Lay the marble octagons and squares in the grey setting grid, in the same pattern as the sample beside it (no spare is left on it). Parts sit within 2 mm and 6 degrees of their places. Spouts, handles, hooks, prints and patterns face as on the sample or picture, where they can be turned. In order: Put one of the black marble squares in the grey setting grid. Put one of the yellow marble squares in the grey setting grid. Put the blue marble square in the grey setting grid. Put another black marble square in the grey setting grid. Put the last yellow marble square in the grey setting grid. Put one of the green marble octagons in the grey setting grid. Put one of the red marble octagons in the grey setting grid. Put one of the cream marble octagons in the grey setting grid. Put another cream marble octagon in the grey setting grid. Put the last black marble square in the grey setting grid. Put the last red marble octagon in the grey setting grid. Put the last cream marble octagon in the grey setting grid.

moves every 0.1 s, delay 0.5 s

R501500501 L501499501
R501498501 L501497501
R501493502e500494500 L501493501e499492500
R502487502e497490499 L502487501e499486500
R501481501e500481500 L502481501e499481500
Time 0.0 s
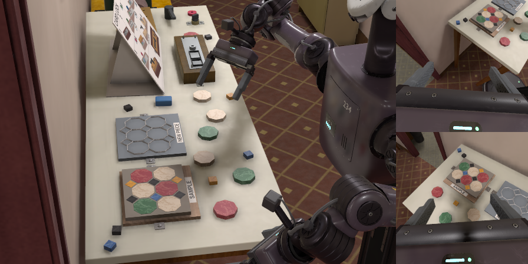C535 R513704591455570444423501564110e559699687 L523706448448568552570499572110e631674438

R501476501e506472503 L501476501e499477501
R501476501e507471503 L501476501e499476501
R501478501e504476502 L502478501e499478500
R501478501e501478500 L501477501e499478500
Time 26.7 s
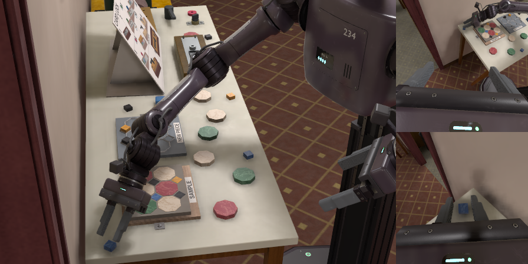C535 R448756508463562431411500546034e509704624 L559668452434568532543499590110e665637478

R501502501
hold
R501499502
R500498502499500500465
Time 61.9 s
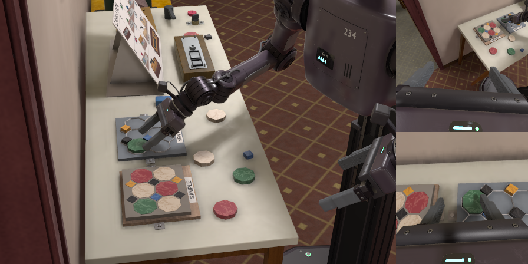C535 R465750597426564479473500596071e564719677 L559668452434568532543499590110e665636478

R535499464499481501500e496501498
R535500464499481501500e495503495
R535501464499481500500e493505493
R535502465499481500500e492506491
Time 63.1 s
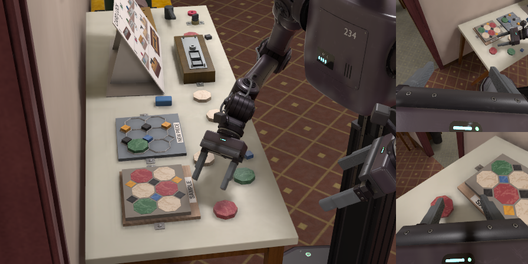C535 R512751547466562429410500543071e560722672 L559668452434568532543499590110e665636478

hold
hold
hold
hold
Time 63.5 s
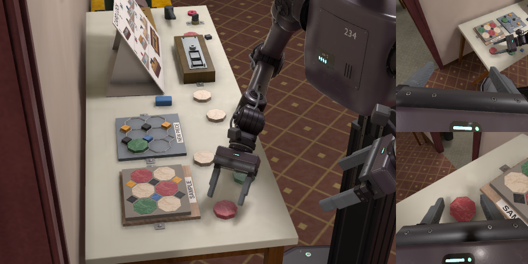C535 R518756541469562428408499539071e555723669 L559668452434568532543499590110e665636478

hold
R500499501
hold
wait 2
R500504501
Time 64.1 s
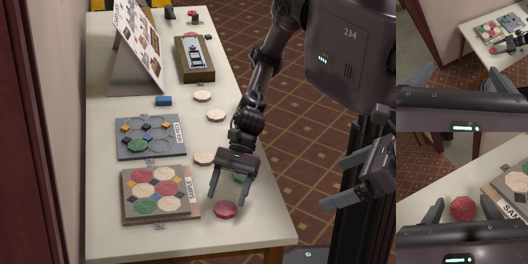C535 R518755541469562428408500539071e555723669 L559668452434568532543499590110e665636478

R500509502e493498501
R501511502e489497502
R500510502e491498501
R500506501
R501504501
R501502501
hold
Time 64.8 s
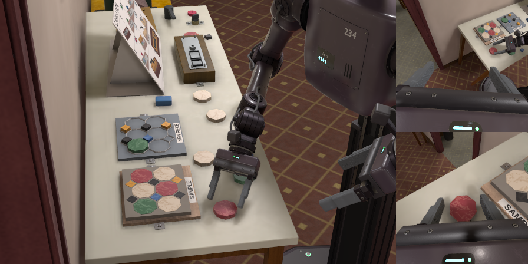C535 R518758541469562428408500539071e552722670 L559668452434568532543499590110e665636478

hold
R500499502499500500478
hold
hold
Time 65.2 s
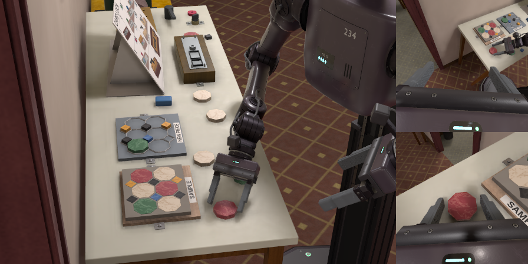C535 R518761541469562428408500539071e551722670 L559668452434568532543499590110e665636478

hold
R500500501
hold
hold
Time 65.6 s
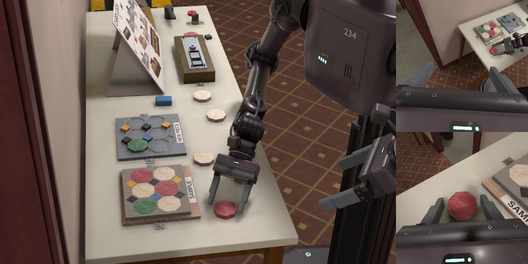C535 R518761541470561427408500539071e552722670 L559668452434568532543499590110e665636478

hold
hold
hold
R500492501
